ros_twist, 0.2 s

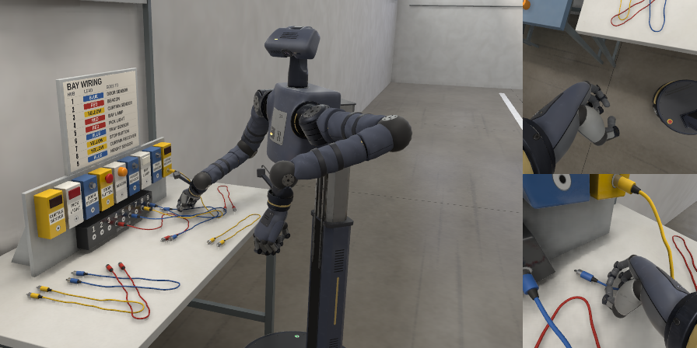R 402 -408 -3, 44 -10 -89, -22 -98 1, 0, tips 19 38 107, 21 51 108, 6 45 63, -10 43 56, -22 42 51. L 310 492 210, -49 -21 -84, -84 -12 52, 11, tips 17 -29 107, 18 -65 107, 7 -44 74, -10 -41 66, -21 -39 59. Base. Camera 797 1677 803, -33 -90 -29, -94 34 2

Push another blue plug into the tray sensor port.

right_twist: {linear: {x: -0.002, y: -0.001, z: -0.002}, angular: {x: 0.00, y: 0.00, z: 0.00}}
right_gripper: {position: 0.000}
right_thumb: {thumb_x: 0.000, thumb_y: 0.000, thumb_z: 0.000}
right_index: {index_x: 0.000, index_y: 0.000, index_z: 0.000}
right_middle: {middle_x: 0.000, middle_y: 0.000, middle_z: 0.000}
right_ring: {ring_x: 0.000, ring_y: 0.000, ring_z: 0.000}
right_little: {little_x: 0.000, little_y: 0.000, little_z: 0.000}
left_twist: {linear: {x: 0.000, y: 0.000, z: 0.000}, angular: {x: 0.00, y: 0.00, z: 0.00}}
left_gripper: {position: 0.011}
left_thumb: {thumb_x: 0.000, thumb_y: 0.000, thumb_z: 0.000}
left_index: {index_x: 0.000, index_y: 0.000, index_z: 0.000}
left_middle: {middle_x: 0.000, middle_y: 0.000, middle_z: 0.000}
left_ring: {ring_x: 0.000, ring_y: 0.000, ring_z: 0.000}
left_little: {little_x: 0.000, little_y: 0.000, little_z: 0.000}
cmd_vel: {linear: {x: 0.000, y: 0.000}, angular: {z: 0.00}}
